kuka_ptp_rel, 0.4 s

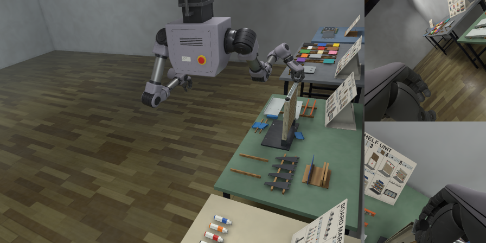R joints 39 2 60 -35 -102 91, 580 -399 343, 0 1 -100, -16 -99 -1, 17, tips 15 29 124, 22 61 125, 5 61 125, -12 43 56, -28 40 51. L joints -32 10 132 1 -48 1, 350 305 295, 26 10 -96, -96 12 -24, 25, tips 15 -27 124, 22 -67 125, 5 -66 125, -11 -40 66, -27 -38 59. Torso joints 642. Base. Camera -1292 -675 1095, 73 47 -49, 49 -87 -10

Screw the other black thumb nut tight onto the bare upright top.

R: PTP_REL {A1 7.22, A2 0.35, A3 -12.64, A4 3.69, A5 -5.44, A6 18.17}
R: GRIP(17.9)
R: SET_thumb({thumb_x -2.9, thumb_y -19.1, thumb_z 5.1})
R: SET_index({index_x 0.9, index_y 11.7, index_z 3.5})
R: SET_middle({middle_x 0.0, middle_y 8.2, middle_z 3.3})
L: GRIP(24.8)
